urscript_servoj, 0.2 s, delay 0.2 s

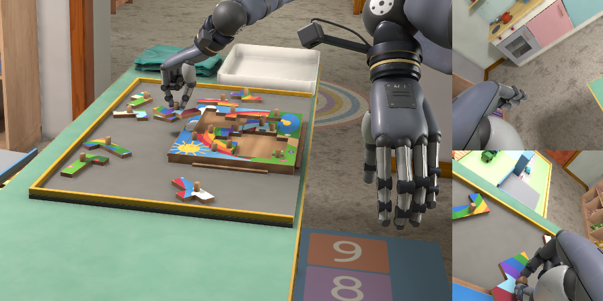R joints 35 69 -59 113 27 -67 82, 495 -375 88, 1 1 -100, 88 -47 1, 2, tips 15 34 124, 16 58 126, 7 44 71, -10 41 63, -21 39 57. L joints 82 86 -90 135 55 -109 127, 359 430 231, 0 0 -100, -17 -99 0, 96, tips 15 12 123, 21 -106 124, 4 -106 125, -13 -107 122, -28 -104 102. Torso joints 721. Base. Camera 707 1185 595, -19 -91 -37, -98 19 5
servoj([0.6166, 1.2048, -1.0372, 1.9712, 0.4754, -1.1676, 1.4306]) # right
rq_move(251) # right
set_thumb([0.015, 0.034, 0.124]) # right
set_index([0.016, 0.058, 0.126]) # right
set_middle([0.007, 0.044, 0.071]) # right
set_ring([-0.010, 0.041, 0.063]) # right
set_little([-0.021, 0.039, 0.057]) # right
servoj([1.4349, 1.4990, -1.5703, 2.3635, 0.9642, -1.8939, 2.2100]) # left
rq_move(0) # left
set_thumb([0.015, 0.012, 0.123]) # left
set_index([0.021, -0.106, 0.124]) # left
set_middle([0.004, -0.106, 0.125]) # left
set_ring([-0.013, -0.107, 0.122]) # left
set_little([-0.028, -0.104, 0.102]) # left
set_torso([0.721])
set_base([0.000, 0.000, 0.0000])

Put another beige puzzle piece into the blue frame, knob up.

servoj([0.5282, 1.3611, -1.0742, 2.1344, 0.4503, -0.9326, 1.3049]) # right
rq_move(255) # right
set_thumb([0.016, 0.039, 0.123]) # right
set_index([0.016, 0.054, 0.125]) # right
